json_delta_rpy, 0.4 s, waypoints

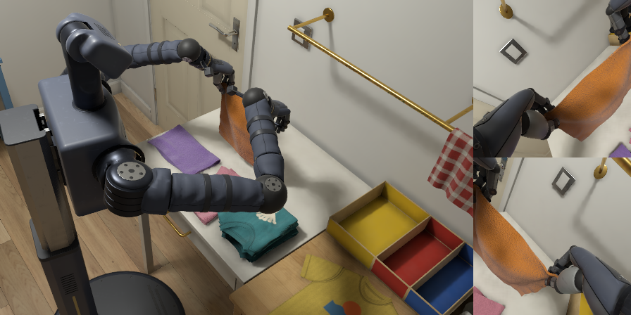R 598 28 1066, 11 3 -99, 89 44 11, 0, tips 15 40 125, 20 53 126, 4 51 126, -13 47 122, -27 49 109. L 542 264 1065, 11 2 -99, -99 -2 -11, 0, tips 17 -42 123, 22 -57 125, 3 -52 124, -13 -50 122, -27 -52 109. Base. Camera -91 -1002 2095, 35 63 -69, 90 -44 6

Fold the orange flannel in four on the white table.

{"right": {"position": {"x": 0.3, "y": -0.5, "z": 0.1}, "thumb": {"thumb_x": 3.0, "thumb_y": 27.6, "thumb_z": -11.6}, "index": {"index_x": -0.9, "index_y": -17.8, "index_z": -6.5}, "middle": {"middle_x": 0.4, "middle_y": -7.3, "middle_z": -3.6}, "ring": {"ring_x": 0.0, "ring_y": 0.5, "ring_z": 0.0}, "little": {"little_x": 0.1, "little_y": 0.0, "little_z": 0.0}}, "left": {"position": {"x": 0.6, "y": -1.1, "z": -1.2}, "thumb": {"thumb_x": 0.5, "thumb_y": -19.9, "thumb_z": -9.0}, "index": {"index_x": -1.4, "index_y": 12.1, "index_z": -4.5}, "middle": {"middle_x": 1.0, "middle_y": 3.8, "middle_z": -1.5}, "ring": {"ring_x": 0.0, "ring_y": 0.1, "ring_z": 0.0}, "little": {"little_x": 0.0, "little_y": 0.1, "little_z": 0.0}}}
